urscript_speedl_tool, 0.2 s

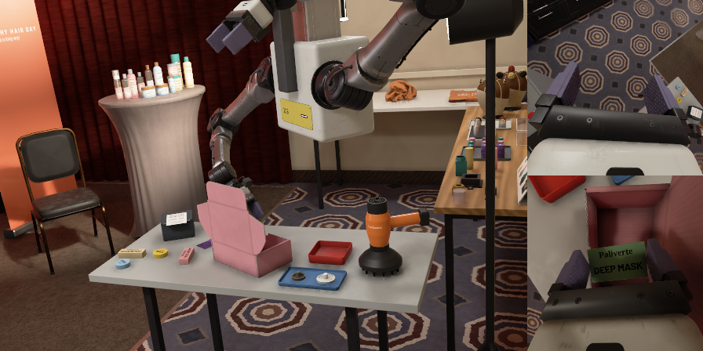R -122 686 1826, 44 81 -40, -63 -4 -78, 84. L -91 78 1250, -75 57 -33, -40 0 92, 94. Base. Camera 830, -3 28 96, 99 11 0

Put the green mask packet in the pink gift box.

speedl(in_tool([0.023, 0.057, 0.108, -0.17, 0.22, 0.47]), a=5) # right
rq_move(34) # right
speedl(in_tool([0.000, 0.000, 0.000, 0.00, 0.00, 0.00]), a=5) # left
rq_move(0) # left
set_base([0.000, 0.000, 0.00])
